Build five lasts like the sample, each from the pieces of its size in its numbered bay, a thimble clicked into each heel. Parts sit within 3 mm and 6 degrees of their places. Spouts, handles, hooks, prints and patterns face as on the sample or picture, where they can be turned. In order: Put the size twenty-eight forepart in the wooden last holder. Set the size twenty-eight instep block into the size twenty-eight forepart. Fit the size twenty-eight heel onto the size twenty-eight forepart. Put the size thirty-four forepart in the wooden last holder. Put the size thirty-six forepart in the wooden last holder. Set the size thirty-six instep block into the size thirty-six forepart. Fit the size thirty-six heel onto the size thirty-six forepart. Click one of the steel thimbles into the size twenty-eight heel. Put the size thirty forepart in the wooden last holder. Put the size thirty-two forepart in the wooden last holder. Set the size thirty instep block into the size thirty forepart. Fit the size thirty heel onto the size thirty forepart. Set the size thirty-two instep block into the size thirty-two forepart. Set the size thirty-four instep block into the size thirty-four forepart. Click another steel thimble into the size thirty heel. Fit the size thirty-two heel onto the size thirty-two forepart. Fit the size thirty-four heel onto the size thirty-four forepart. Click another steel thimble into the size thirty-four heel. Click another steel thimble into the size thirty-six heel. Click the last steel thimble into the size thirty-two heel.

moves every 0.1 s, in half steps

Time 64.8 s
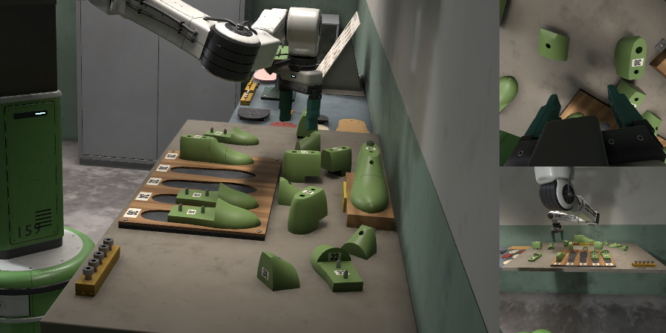C518 R535617703500600499558500419081e494563625

R544510598502566500500e547516596
R541516594500562498500
R533524573500548498500
R523528550502532498500
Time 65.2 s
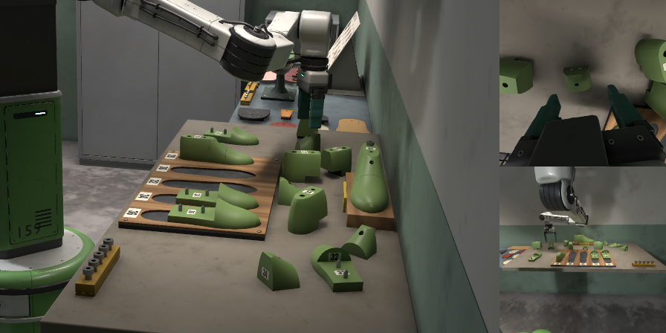C518 R543621721500600499521499402081e502566644

R512518523502518498500
R503506508
hold
hold
hold
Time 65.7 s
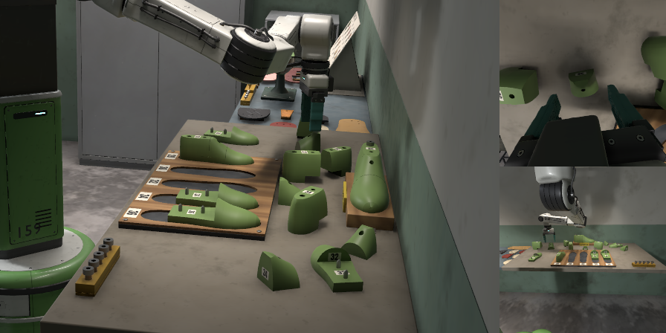C518 R544623723500600500516500401081e502568647

hold
R502498498
hold
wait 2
R500522500
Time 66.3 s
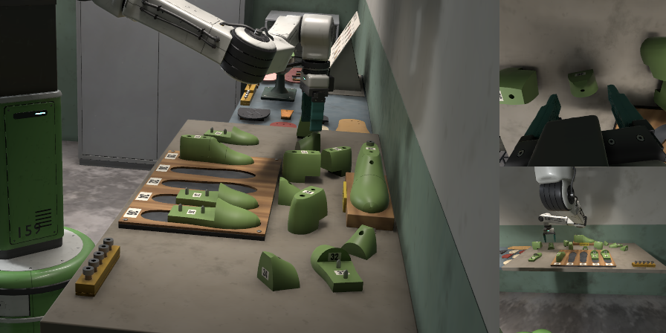C518 R544623722500600500517500401081e502568647

R500544500
R500552500
R500550500e492518505
R500548500e494514505
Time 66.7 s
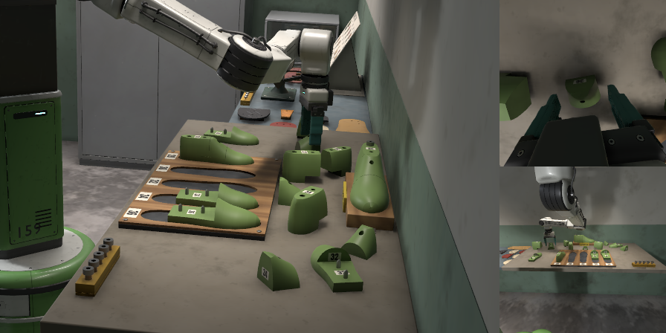C518 R544631722500600500516500401081e501572648

R498546500500498500471
R500532500
R500516500500500500500
hold
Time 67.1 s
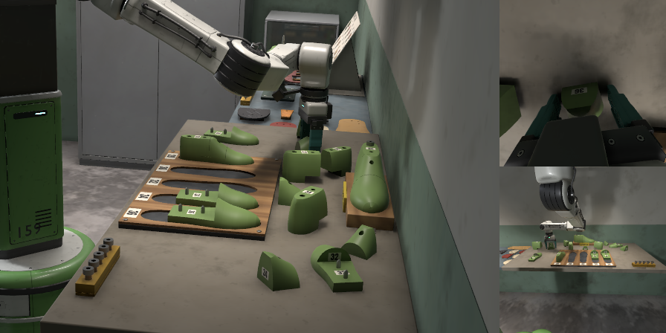C518 R545640722500600500517500401075e499575649

hold
hold
hold
hold
hold
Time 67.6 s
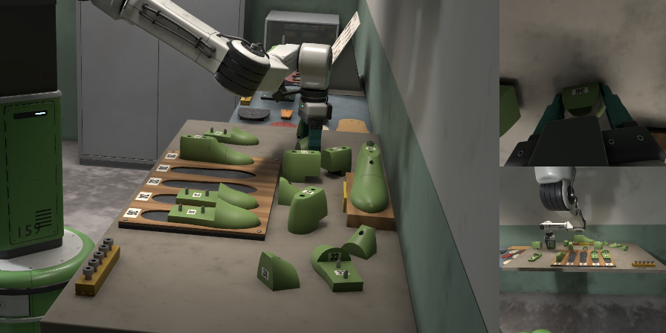C518 R544640722500600500517500401064e499575649

R498476498500498500500
R495452492500494500500
R487432473500484500500
R477424452500470500500e498460442
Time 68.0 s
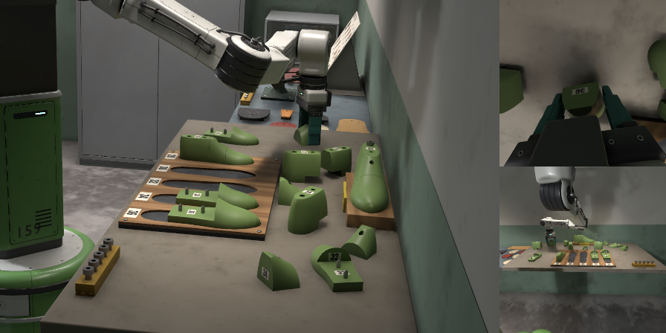C518 R543629718501600500526500403064e500572645

R467430433500456500500e486460421
R458446418500446502500e473464410
R453466406498440502500e461472407
R452478402498436502500e451474404
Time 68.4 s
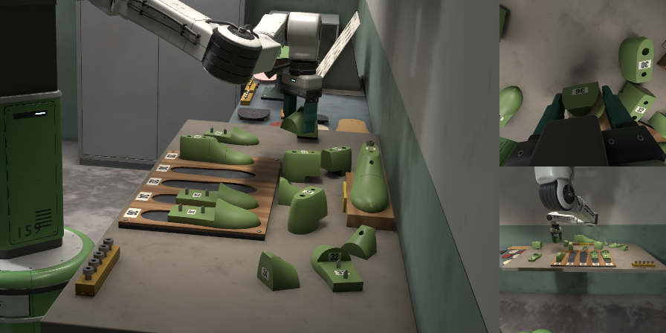C518 R534619700501600500562500421064e495565627

R450488400500436502500e443476407
R450494400500436500500e435476410
R450498400500436500500e430476416
R450498400498434500500e424474421
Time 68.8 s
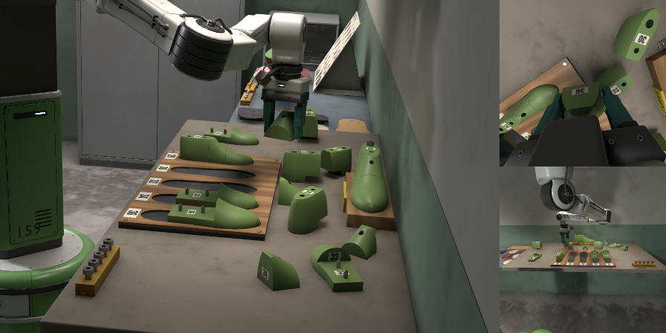C518 R524618679500600500591500458064e481560607

R450498400498434500500e420466425
R450498402498436500500
R450498402500436502500
R452498402500436502500
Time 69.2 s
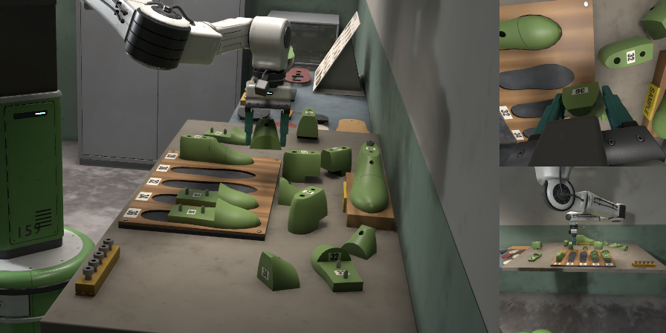C518 R513618658500600500600500505064e463553592

R452498400500434500500
R450498402500434500500
R450498402500436500500e402450465
R452498402498436500500
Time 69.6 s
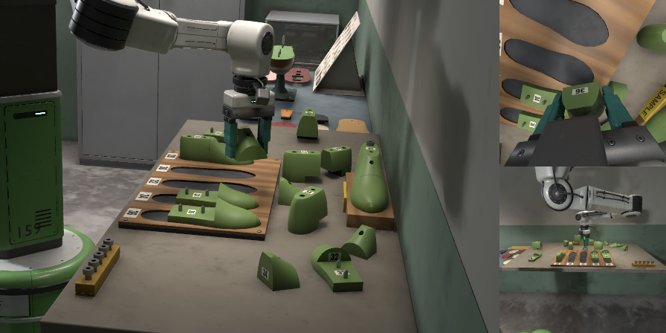C518 R503618636500600500586500551064e441544582

R452498402498434500500
R450500402500434500500
R450502400500436500500
R450504402500436500500
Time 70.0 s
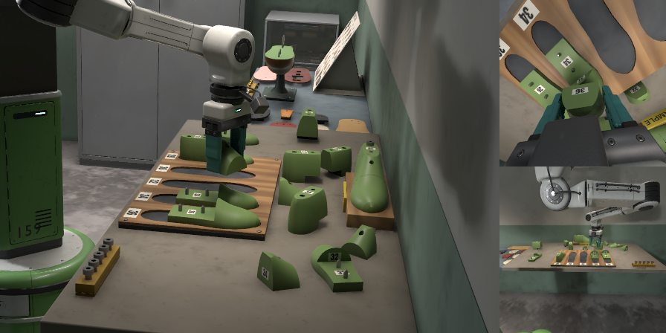C518 R494618618500600500558500581064e421534579

R453508404498436500500
R455514410498438500500
R465522427500452500500
R475526450500468500500
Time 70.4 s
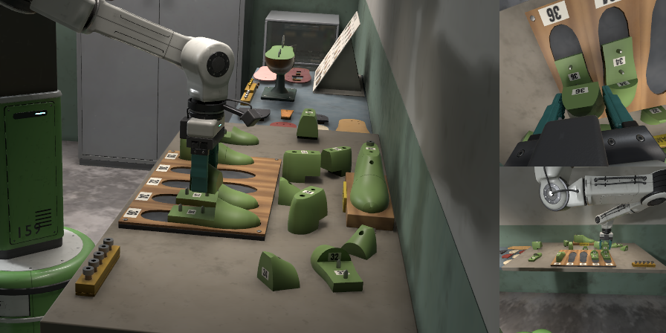C518 R484622598500600500517500599064e408529580

R488518477500482500500
R497506494
hold
R500498500
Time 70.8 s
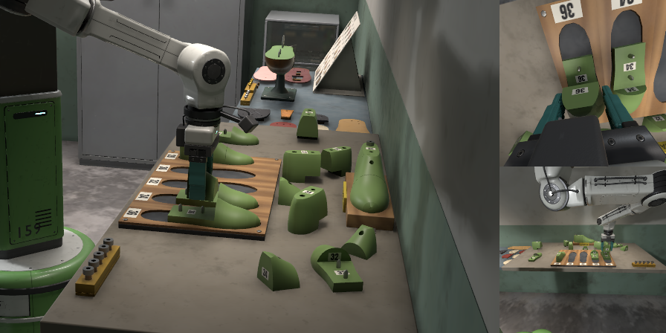C518 R483624596500600500511500599064e406530580

R500502500
R502518500e510506499
R504536502e514520497
R504536502e512526497
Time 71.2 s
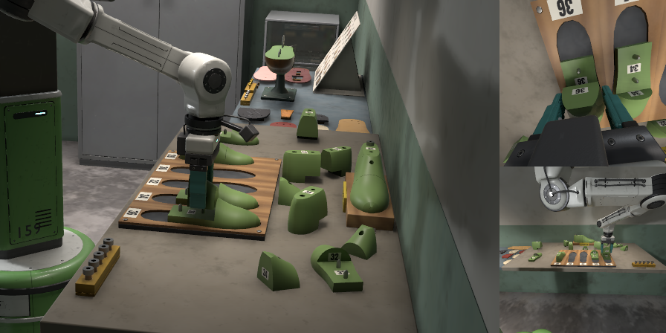C518 R484629596500600500511500599064e408532580

R502526500e506522499
R500522500
R500518500
R500516500
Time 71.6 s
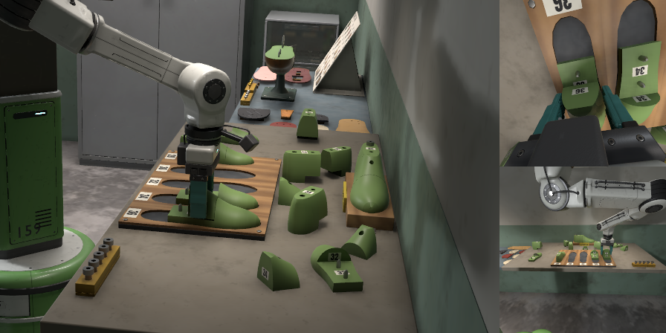C518 R484633596501600500511500599064e408536580

hold
hold
R500502500500500500510
R500500500500500500509
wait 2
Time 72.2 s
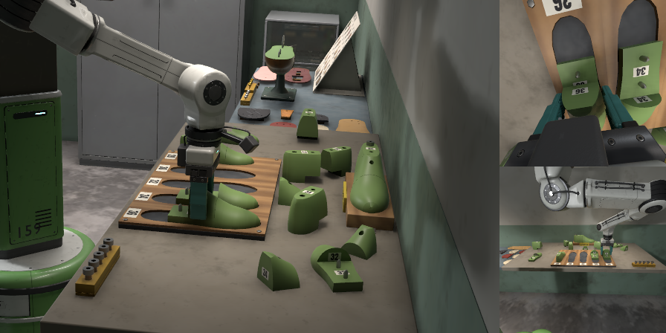C518 R484634596500600500512500599064e409536580

hold
hold
hold
hold
R500478502
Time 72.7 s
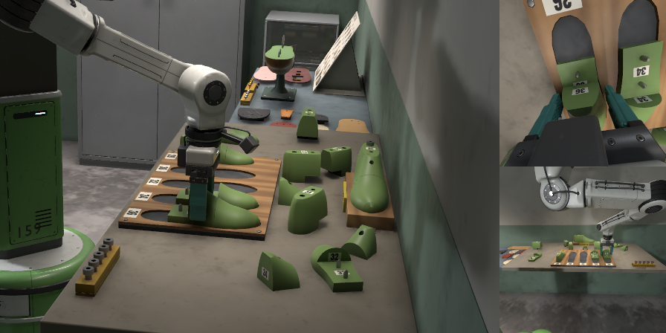C518 R484633596500600500512500599073e409536580

R500452504
R505426512500504500500
R508410523500506500496
R516408541500510500500
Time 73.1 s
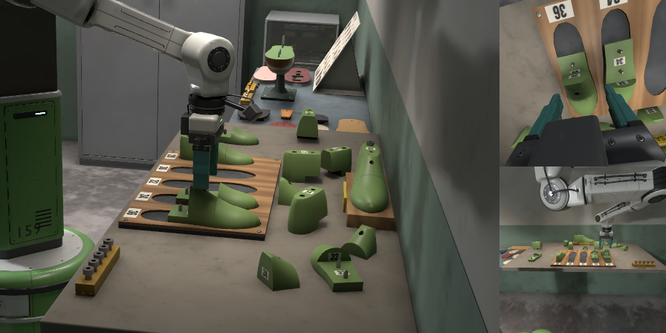C518 R485617600501600500515500599073e408527580

R522416558500516502500
R529434576500520502500e546460500
R533450587500524500500e560472500
R537470595500526500500e570490497
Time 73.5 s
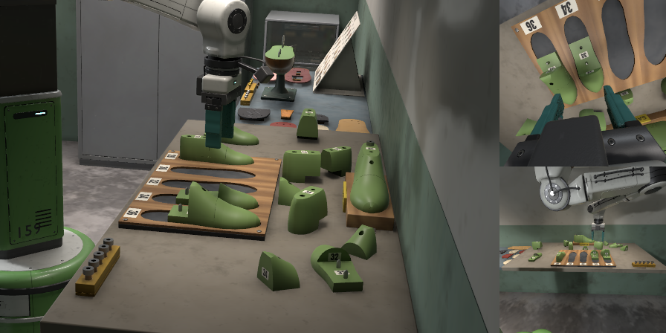C518 R492604616500600499530501595069e416518580

R538484599500526500500e587504502
R540496603502528500500e595514505
R540502603502528500500
R538506601500528500500
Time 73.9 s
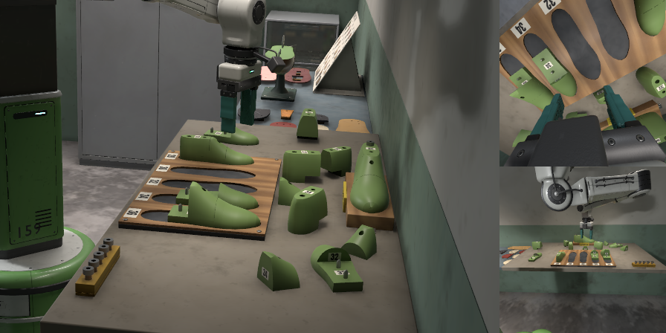C518 R500603638500600500549500587069e436521581

R538508601500528500500
R538508601500528500500
R540506603502528500500e609524542
R538506603500528500500e607518548
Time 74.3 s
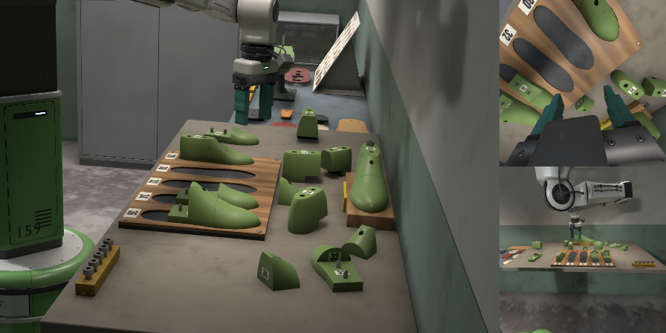C518 R508605660500600500566500575069e460526588

R538506601500528500500e602520554
R538508601500528500500e599524565
R540508601500528500500
R540506601502528498500
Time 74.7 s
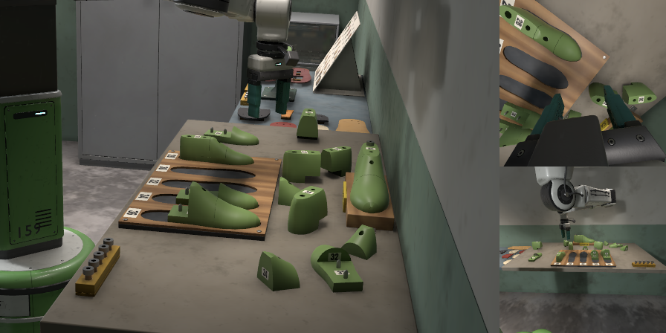C518 R516606682499600499580501560069e481531602

R538506601502528498500
R538506601500528500500e575518585
R540506601500526500500e569512590
R538506601500526500500e561514593
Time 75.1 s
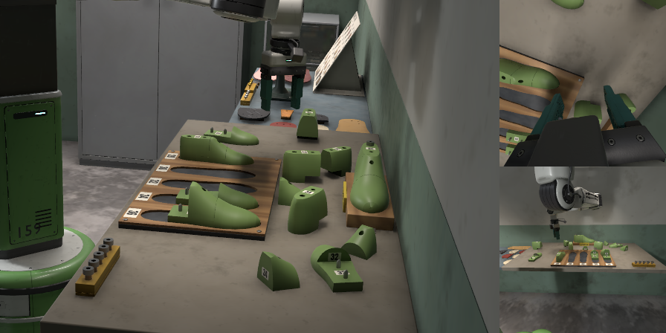C518 R524608704500600499590501543069e497535620

R538508601502528500500e553518593
R538506603502528498500e547512596
R538508601500528498500
R538506601500526498500
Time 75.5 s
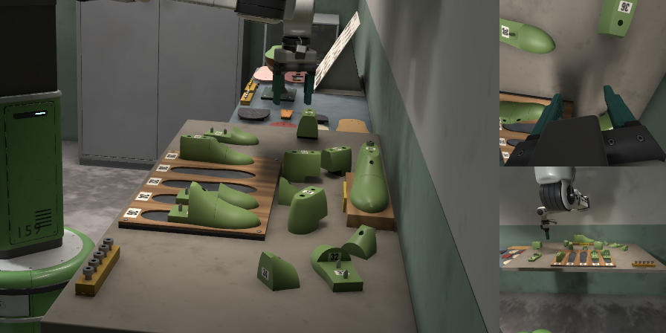C518 R532610726500600499597500523069e508538641

R540508601500526500500
R540510601500528500500e522508606
R538512601502528498500e514516603
R538516599502526498500e504540600
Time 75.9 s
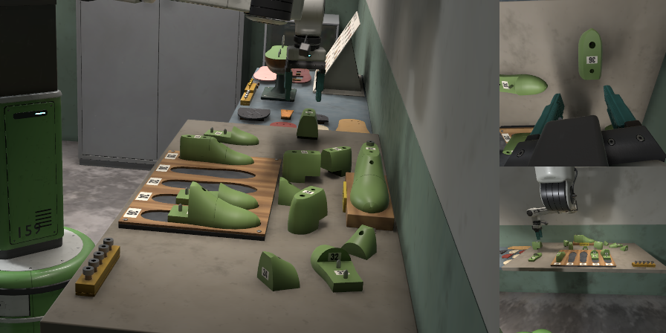C518 R541612747500600500600500503069e512541664

R535522591500524498500e498542603
R527530570500520498500
R519530546502514498500
R510520521
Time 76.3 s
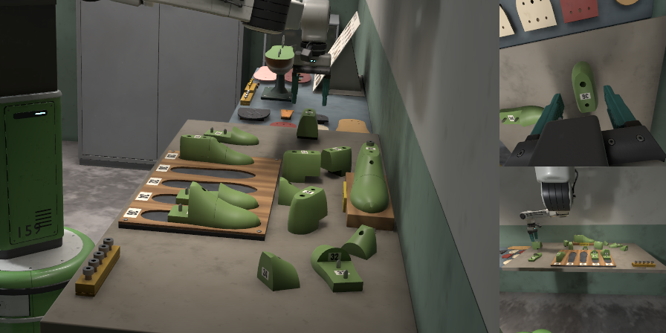C518 R546618761500600500599500490069e511549682

R503506508
hold
R500500500500500500500
hold
hold
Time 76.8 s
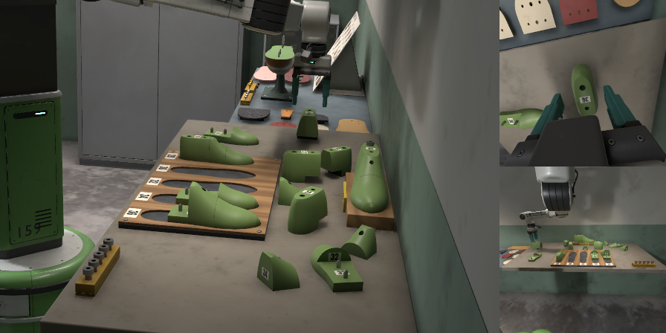C518 R546619761500600500599500490069e511549683

R502518500
R502538502
R500548502
R500548500
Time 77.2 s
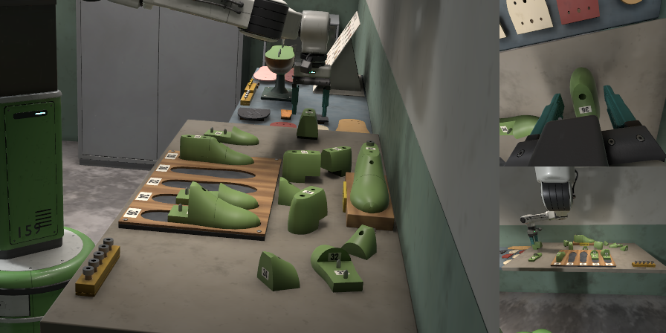C518 R546626762500600500599500490069e510553685

R500546498e495520507
R500544500500500500472e495516509
R500530500
R500516500
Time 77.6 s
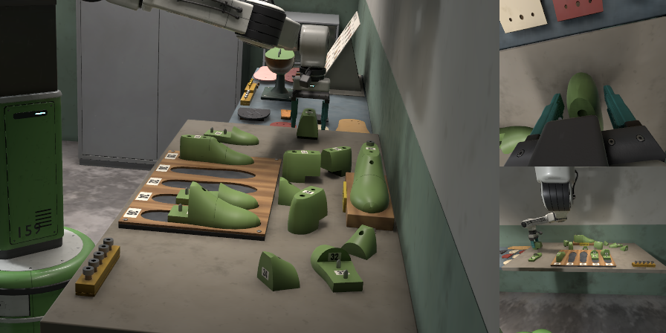C518 R546634761500600500599500490069e509557686

hold
hold
hold
hold
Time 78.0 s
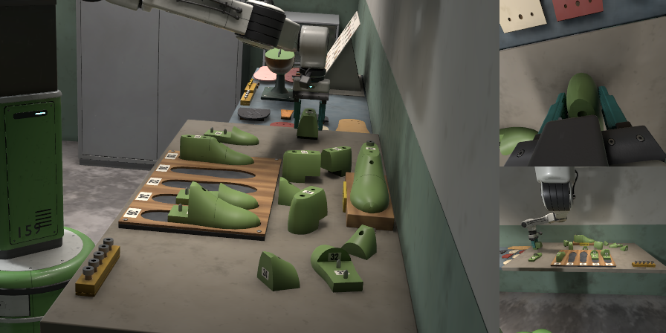C518 R546635761500600500599500490053e509557686

hold
hold
R501478492500498500500
R502456480500494500500
R506444453500488500500
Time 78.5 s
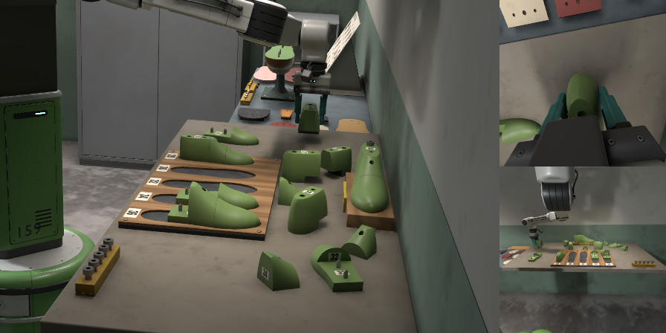C518 R547629758500600500600500493053e510555683

R507444427500482500500
R505450407500476502500e507468405
R502460399500474502500e500470400
R498472394498472500500e492476396
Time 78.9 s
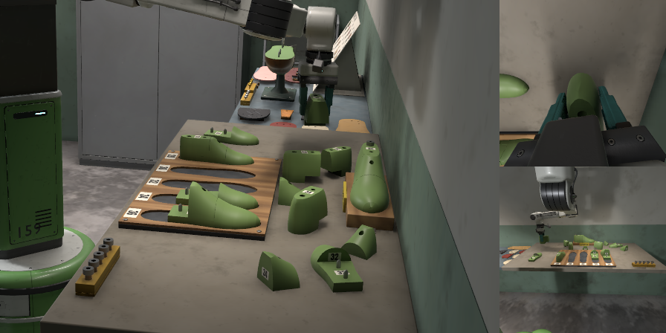C518 R548620738500600500599500510053e511549664

R494478392498472500500e486484401
R488480393500472500500e480482401
R484482393500472500500e472482398
R479482391500472500500e466480401
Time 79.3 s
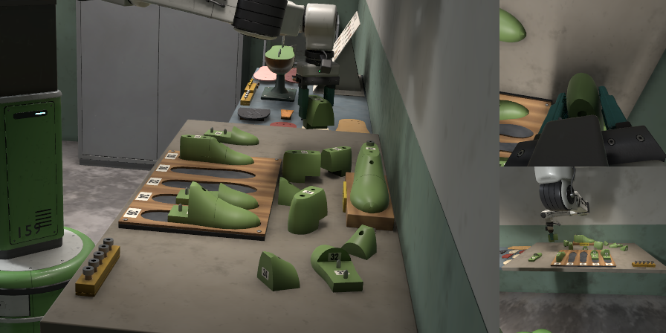C518 R545616715501600500595499531053e507546642

R476484394498472502500
R470484394498472502500
R466484397500472500500
R462484399500472500500e441482411
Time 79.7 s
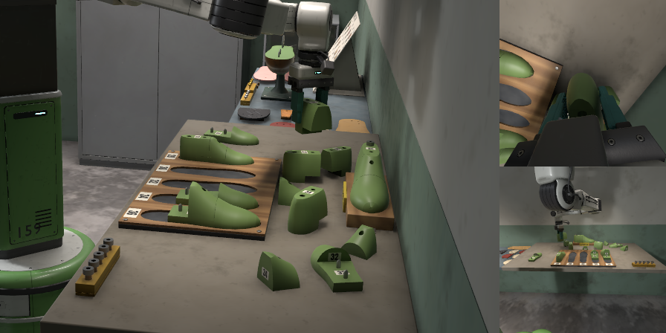C518 R539612692501600500586499551053e497542621

R458484402500472500500e438476418
R454484402498472500500e432474420
R448484403498474502500e426476425
R447484405500474502500e419480427
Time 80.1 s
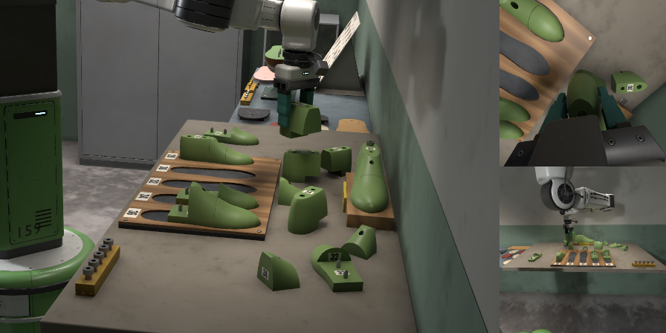C518 R529609671500600500574500567053e482538603

R445484407500474500500e411478430
R441486409500474500500e410474438
R437484412500476500500
R435486412500476500500
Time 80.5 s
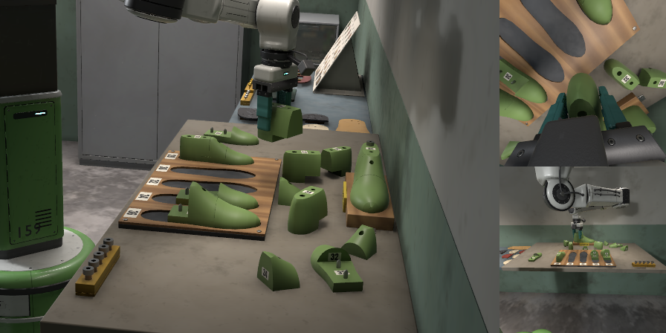C518 R516606652500600501560499580053e462533589

R433486412498476500500
R432486416498476500500
R428486419500476500500e385472473
R426486419500476502500e381468479
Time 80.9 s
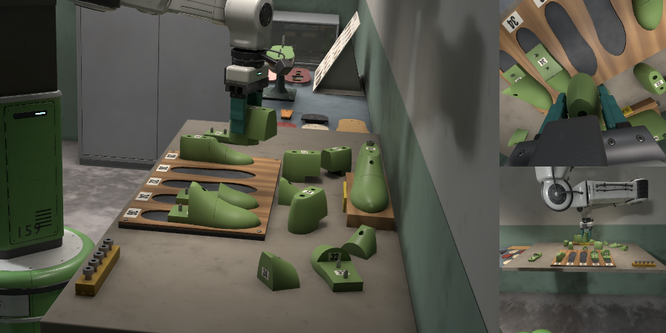C518 R501604633501600500545499589053e438528581

R424488421500476502500e380472487
R422492423500478500500e383476499
R420498425498478500500
R419506427498478500500
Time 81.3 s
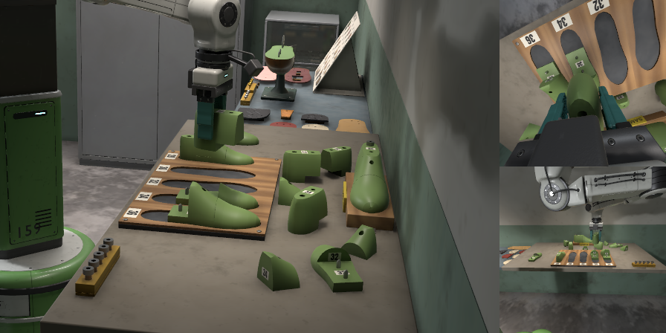C518 R484603617500600500529500596053e412523580

R421514427500478500500
R421528431500480500500
R426544437500482500500e410508525
R437564450500484500500e434524520
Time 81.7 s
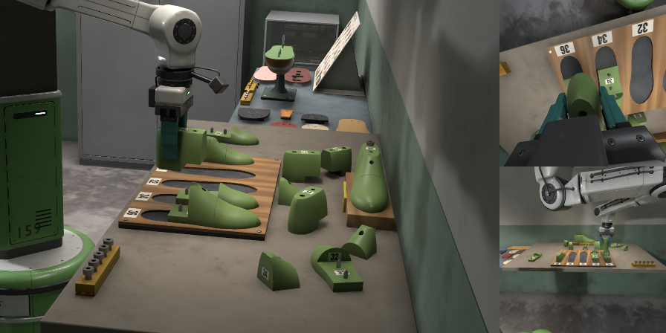C518 R468610602500600500515500599053e390524585

R452576462498488500500
R472574479498494500500
R487558489
R496532498500498500500
